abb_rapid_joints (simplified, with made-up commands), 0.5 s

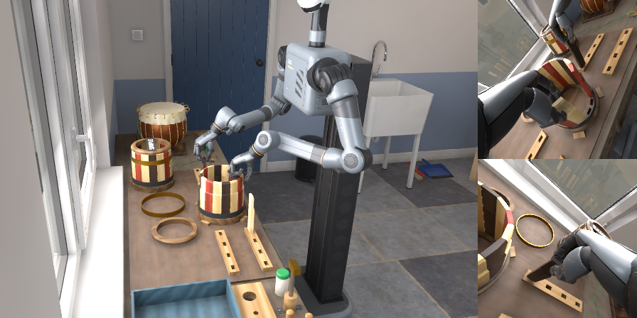R joints -9 31 -33 115 -5 -63 45, 462 -187 183, -1 0 -100, 100 -2 -1, 6, tips 17 35 123, 24 57 124, 6 56 124, -14 43 57. L joints -13 33 -52 126 -7 -57 28, 349 40 187, 1 -3 -100, -85 53 -2, 26, tips 17 -25 124, 25 -68 125, 6 -68 125, -13 -41 66. Torso joints 837. Base. Camera 794 1618 980, -24 -89 -40, -97 25 3
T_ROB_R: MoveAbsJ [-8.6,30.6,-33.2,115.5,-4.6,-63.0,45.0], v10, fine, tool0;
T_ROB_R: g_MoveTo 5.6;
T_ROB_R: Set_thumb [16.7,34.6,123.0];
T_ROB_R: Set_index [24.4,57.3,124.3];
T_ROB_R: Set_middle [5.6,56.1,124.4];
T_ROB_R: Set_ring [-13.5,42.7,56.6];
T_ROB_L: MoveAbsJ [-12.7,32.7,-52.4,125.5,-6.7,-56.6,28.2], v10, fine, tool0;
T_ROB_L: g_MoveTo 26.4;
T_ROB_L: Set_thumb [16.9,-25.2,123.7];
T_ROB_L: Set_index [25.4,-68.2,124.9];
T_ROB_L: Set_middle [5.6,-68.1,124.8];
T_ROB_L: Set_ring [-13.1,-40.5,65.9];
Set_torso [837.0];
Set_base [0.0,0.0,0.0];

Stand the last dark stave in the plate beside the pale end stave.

T_ROB_R: MoveAbsJ [-8.7,32.4,-32.5,125.7,-2.8,-71.9,44.3], v150, fine, tool0;
T_ROB_R: g_MoveTo 0.0;
T_ROB_R: Set_thumb [21.9,68.8,106.1];
T_ROB_R: Set_index [23.4,39.9,116.5];
T_ROB_R: Set_middle [5.6,38.2,114.4];
T_ROB_R: Set_ring [-13.4,42.3,56.9];
T_ROB_L: MoveAbsJ [-12.4,33.2,-52.0,128.9,-5.8,-59.7,27.8], v40, fine, tool0;
T_ROB_L: g_MoveTo 26.3;
T_ROB_L: Set_thumb [17.0,-25.3,123.8];
T_ROB_L: Set_index [25.2,-68.1,124.9];
T_ROB_L: Set_middle [5.6,-68.3,125.0];
T_ROB_L: Set_ring [-13.3,-40.6,66.1];
